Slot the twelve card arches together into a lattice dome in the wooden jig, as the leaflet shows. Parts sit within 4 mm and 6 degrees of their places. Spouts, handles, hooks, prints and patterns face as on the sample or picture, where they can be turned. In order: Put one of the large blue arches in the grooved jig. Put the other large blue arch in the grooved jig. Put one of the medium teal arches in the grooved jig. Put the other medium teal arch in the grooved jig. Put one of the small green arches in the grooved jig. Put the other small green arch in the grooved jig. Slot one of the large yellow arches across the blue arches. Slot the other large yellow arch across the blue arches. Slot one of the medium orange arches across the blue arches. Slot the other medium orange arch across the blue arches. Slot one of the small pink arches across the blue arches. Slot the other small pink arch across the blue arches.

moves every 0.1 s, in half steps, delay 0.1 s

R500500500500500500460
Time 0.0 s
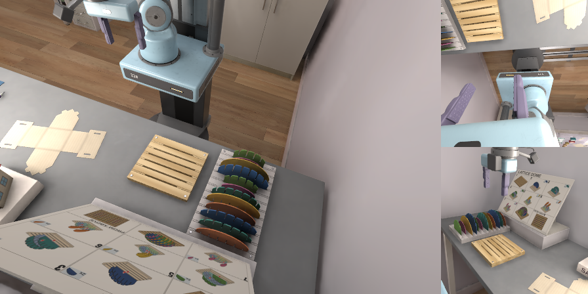C555 R444586382505599491403507523072e471499454

R507500497500498500460
R520500489498496501460
R539500476496490501460
R561500461496484501465
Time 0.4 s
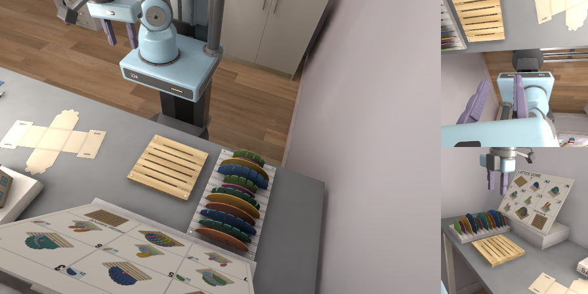C555 R447586381505599490402507520037e471499454

R573500454494480502500
R576500454491476502500
R568500460490478500500
R544500472494484499500
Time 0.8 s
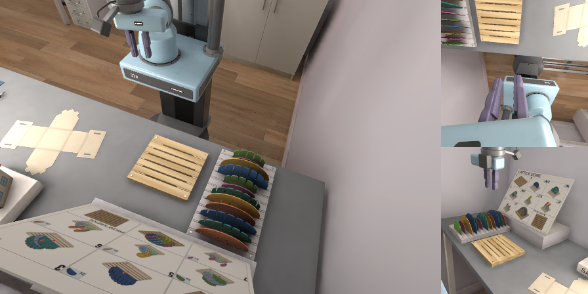C555 R462586371505599486400506504013e464498451

R526500481497490500500e445500483
R518498488497492500500e480502488
R524498488496492501500e495500491
R518500488497492500500e497500490
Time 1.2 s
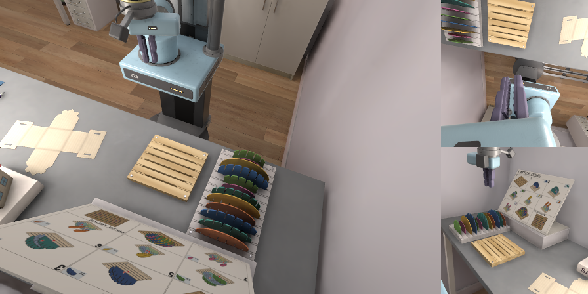C555 R468585367506598484400506496007e453498447

R517502489497494500500e498502488
R520502489497494500500e500502490
R517500489497492500500e501502492
R517500489497492500500e502500490
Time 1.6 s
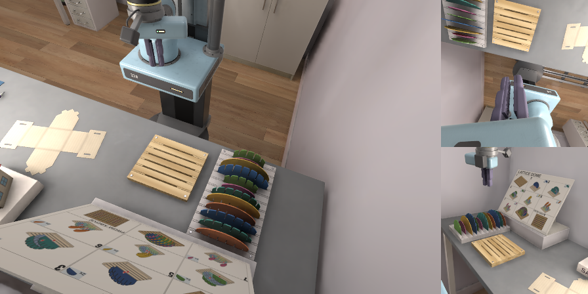C555 R472586364507598482401505491007e453498445

R527500483494488499500e499502483
R547502472492480499500e497504471
R558504463492476499500e498508460
R571506458489470499500
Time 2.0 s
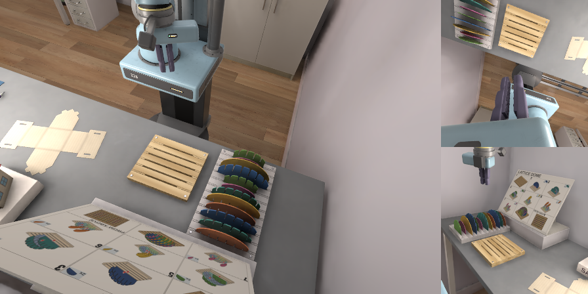C555 R482586358510597478403505476007e453499438

R580510453487462497500
R586514448486458496500e508518434
R588518447485458494500e524520437
R591522450484458493500e528522436
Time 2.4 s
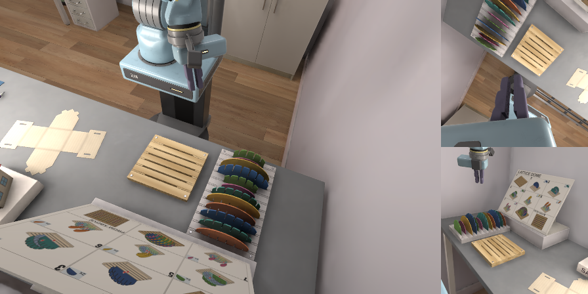C555 R497589349518595474412504452007e453502427

R588530449485460491500e524528429
R585538449487460490500
R579544454488462492500
R571552458490464490500
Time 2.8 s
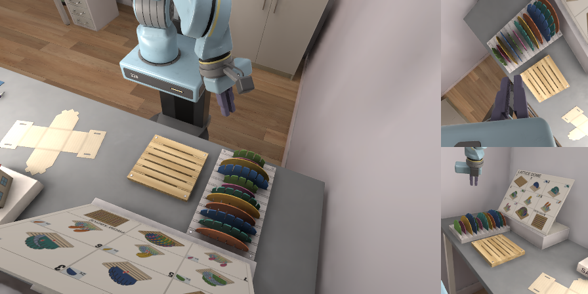C555 R516596338532591472431502427007e458509412

R567562461491464489500
R553572467491468489500
R542578476492470491500
R531582485494476492500
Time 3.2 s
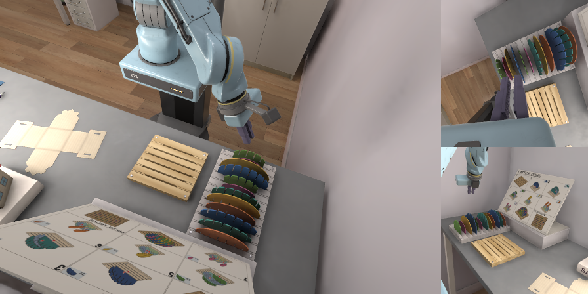C555 R530611330545586476452501412007e459521393

R518584490497480493500e483568434
R509570495498484494500
R502548496497490497500
R503526500
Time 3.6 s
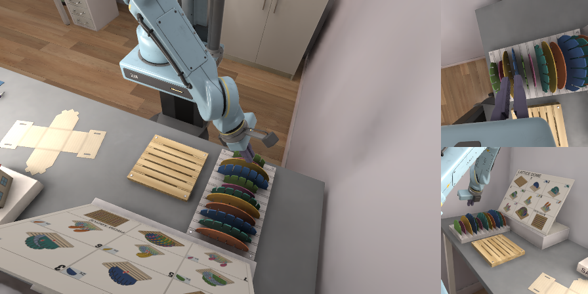C555 R534627328551584481465501406007e457534379

hold
hold
hold
R500518500
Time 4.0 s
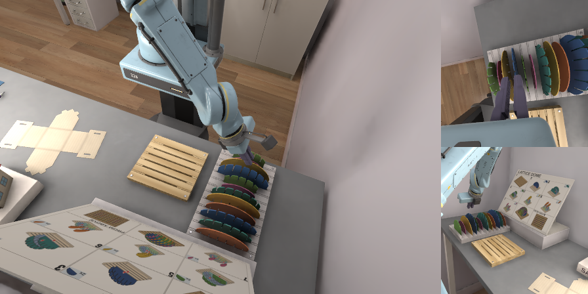C555 R534629328552584481466500406007e457537378

R502536499
R502542499
R502538499
R500534503
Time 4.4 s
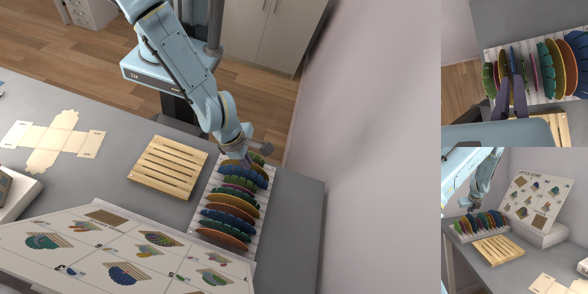C555 R534636328552584481466500406007e458540375

R501526504
R502518506
R502510506
R501506504
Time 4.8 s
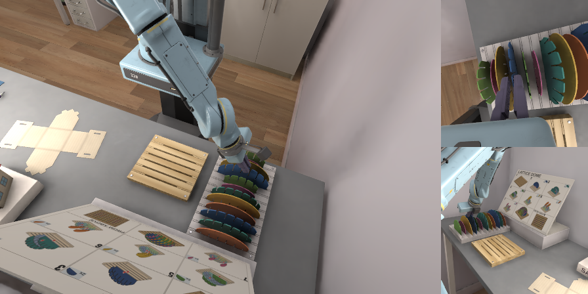C555 R535641329552584481466500406007e460543373

hold
R500502500
R500502500500500500493
R500500500
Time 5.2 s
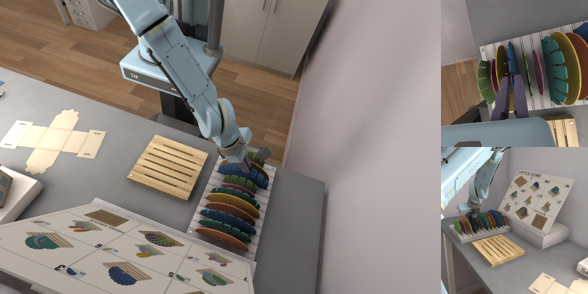C555 R535642329552584481466500406007e460543373

hold
hold
R500498500
R500492500
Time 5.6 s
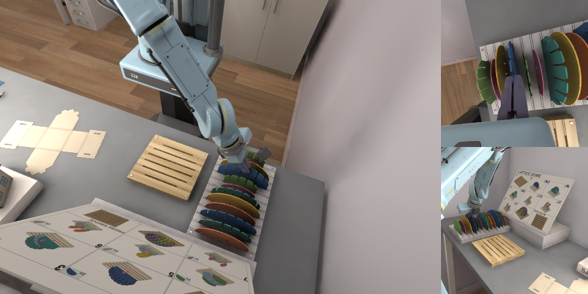C555 R535642329552584481466500406001e460543373

R500484500
R500474500
R498468501
R485468507
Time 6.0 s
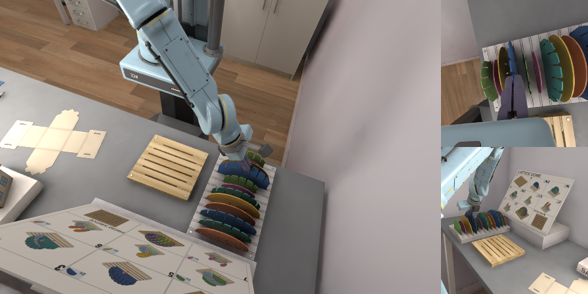C555 R535638329552584481466500406001e460541374

R468472511498500501500
R441486517
R422496522498500504500
R409500525499500506500
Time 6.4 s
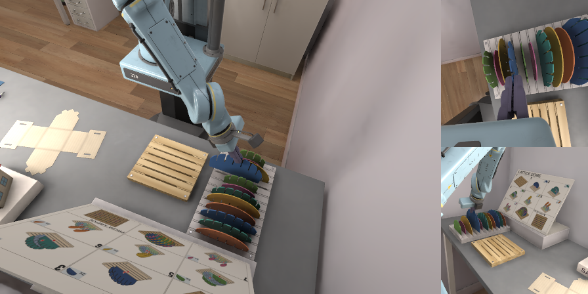C555 R525633332551584481466499406001e453536378

R408500526499500506500e431480526
R408502526499500506500
R405500526497500505500
R406500527497500505500
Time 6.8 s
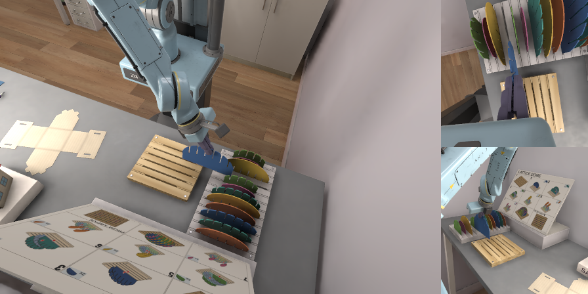C555 R505633338547586480466496406001e439531384

R408502526499500506500
R416502524501500504500
R425502522500500503500
R447508514
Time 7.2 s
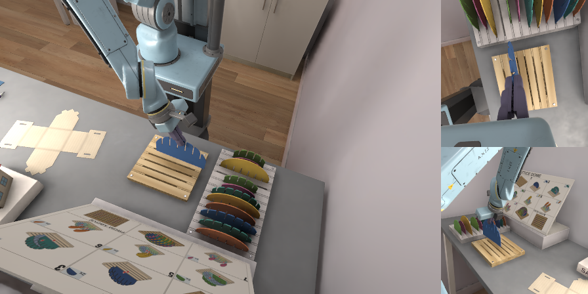C555 R486633344545587479466494406001e426528392

R471514508
R490510503
hold
hold
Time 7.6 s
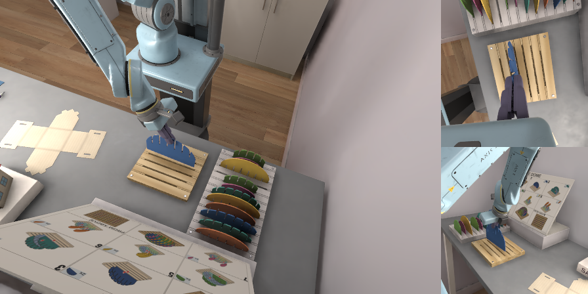C555 R480635346544587479466494406001e420528394

hold
R500508497498500501500
R502514496498502501500
R503518497500502503500
R500518500
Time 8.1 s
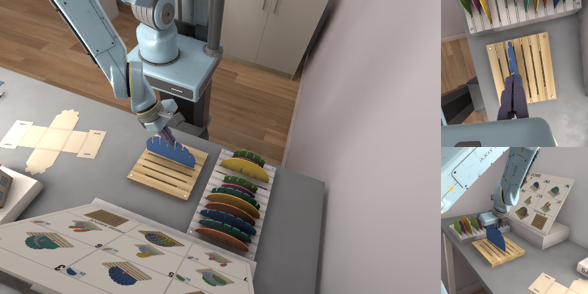C555 R480637345544587478466493406001e421529393

R502516499
R502512499499500498500
R503506497
R502504499500500497500
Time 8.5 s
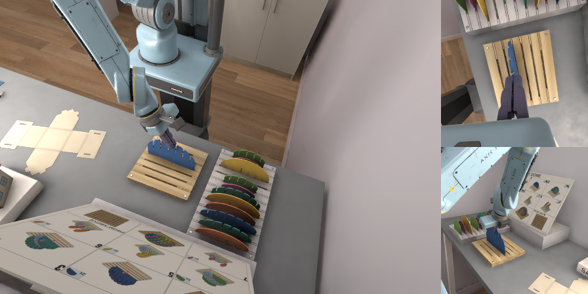C555 R481640345543587477466493406001e423530390

R499504498499500496500
R496506501497500493500
R494508502495500491500
R493508501497500493500
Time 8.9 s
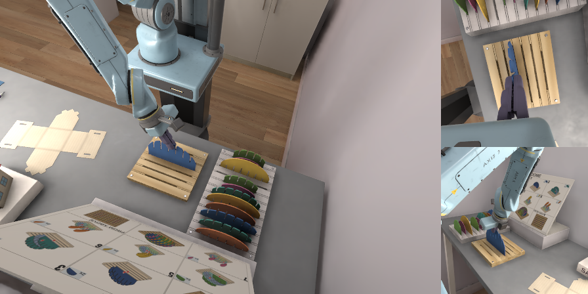C555 R480641345546586477465493406001e420533390

R496506501499500496500
hold
hold
R500502500500500500510
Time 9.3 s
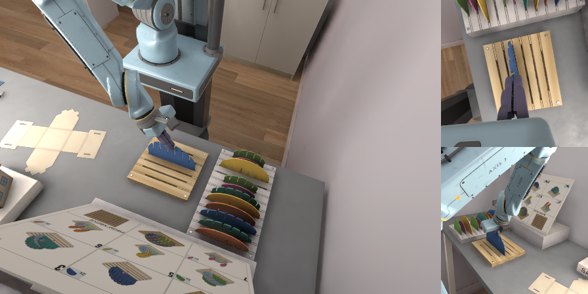C555 R480642345550583475465493407001e415535390

R499502498500500500503
hold
R499496498
R499492498
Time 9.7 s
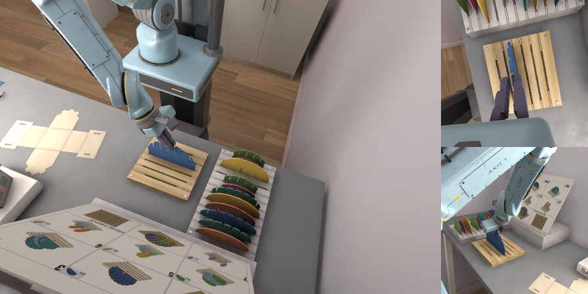C555 R480642345550583475465493407008e415536390

R500484500
R502476499
R508466491
R516462479
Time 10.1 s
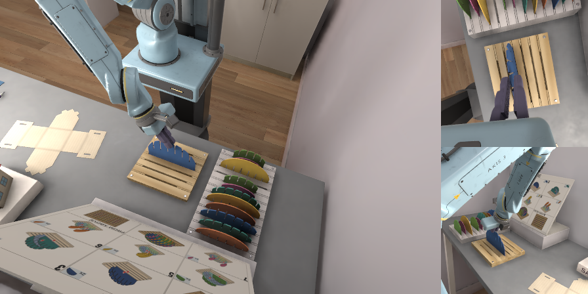C555 R480639345550583475465493407008e415534392

R536468458502498499500e516502487
R552482440e526518466
R560494428503500497500
R564498427503500497500
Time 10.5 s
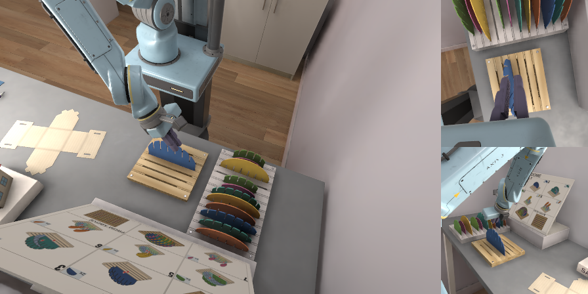C555 R486632336550583476466494406008e418534389

R565500424
R563500425500500497500
R563498425502500496500
R562500427502498496500
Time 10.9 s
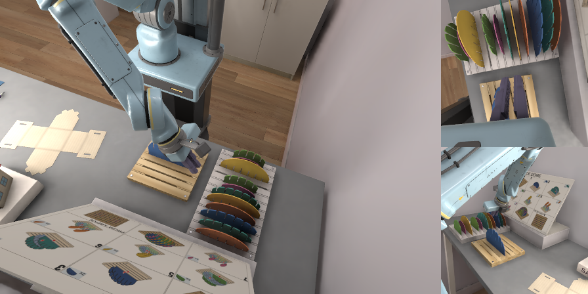C555 R500632320552583478466496406008e429541378

R564500427e549554455
R563500428500500497500e552554460
R558500432502500496500e556550465
R552502440e554548469
